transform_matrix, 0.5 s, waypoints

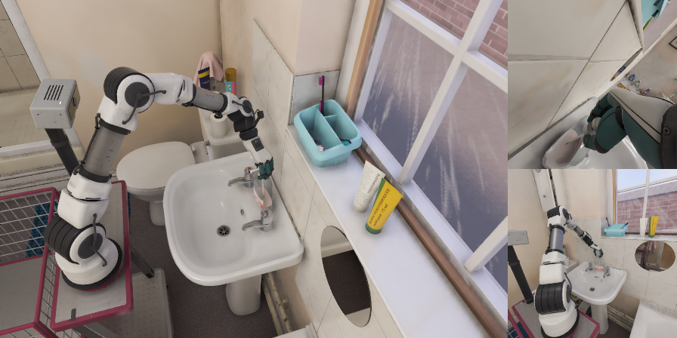R 865 63 963, 1 -3 -100, 33 -94 4, 23, tips 15 29 123, 21 66 125, 4 68 125, -12 64 122. Camera 579 -745 1858, 21 66 -72, 96 -28 1
matrix: 0.943 0.334 0.010 0.865 0.334 -0.942 -0.035 0.063 -0.002 0.036 -0.999 0.963; gripper: 0.023; thumb: 0.015 0.029 0.123; index: 0.021 0.066 0.125; middle: 0.004 0.068 0.125; ring: -0.012 0.064 0.122

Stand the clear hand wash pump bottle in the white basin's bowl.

matrix: 0.943 0.334 0.010 0.862 0.334 -0.942 -0.035 0.064 -0.002 0.036 -0.999 0.973; gripper: 0.005; thumb: 0.016 0.045 0.119; index: 0.021 0.054 0.122; middle: 0.004 0.061 0.124; ring: -0.012 0.061 0.122
